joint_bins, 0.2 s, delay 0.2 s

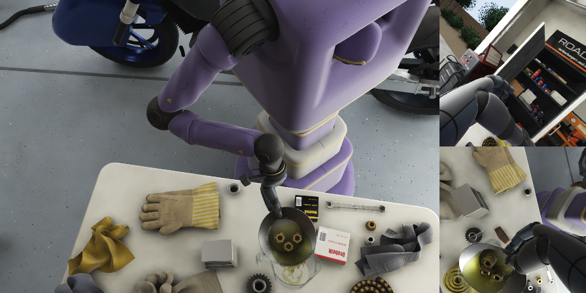R joints -22 42 -7 136 19 -85 -134, 308 -355 209, 83 -19 -53, -52 12 -85, 0, tips 17 36 105, 26 49 106, 7 49 106. L joints 10 34 -25 137 35 -34 93, 396 70 473, 12 -99 -5, -99 -11 -3, 83, tips 17 11 104, 26 -92 107, 7 -92 107. Torso joints 476. Camera 569 -589 1263, -43 18 -88, 55 83 -10

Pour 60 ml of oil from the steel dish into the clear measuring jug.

130 128 128 128 130 126 128 0 128 128 128 128 128 128 128 128 128 128 128 128 128 128 128 128 255 128 128 128 128 128 128 128 128 128 128
